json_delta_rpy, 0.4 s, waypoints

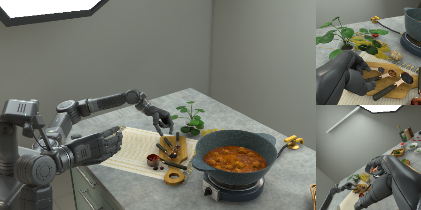R 388 -60 429, -18 95 -27, 97 22 12, 96, tips 15 -12 123, 21 106 124, 4 106 125, -13 107 122, -28 104 102. L 458 579 77, 34 -53 -78, -84 -54 0, 16, tips 15 -25 124, 15 -68 125, 6 -44 75, -10 -40 67, -21 -39 59. Camera 743 -904 949, -19 88 -44, 98 20 -3

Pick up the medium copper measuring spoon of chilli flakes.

{"right": {"position": {"x": 0.1, "y": -0.1, "z": 0.0}, "rotation": {"roll": 0.0, "pitch": -0.1, "yaw": 0.0}}, "left": {"position": {"x": 4.3, "y": 0.2, "z": -45.7}, "grip": 0.17, "thumb": {"thumb_x": 0.1, "thumb_y": 0.2, "thumb_z": 0.0}, "index": {"index_x": 0.6, "index_y": -0.3, "index_z": -0.2}, "middle": {"middle_x": -0.1, "middle_y": 0.0, "middle_z": 0.1}, "ring": {"ring_x": -0.2, "ring_y": 0.1, "ring_z": 0.4}, "little": {"little_x": 0.2, "little_y": -0.1, "little_z": -0.1}}}
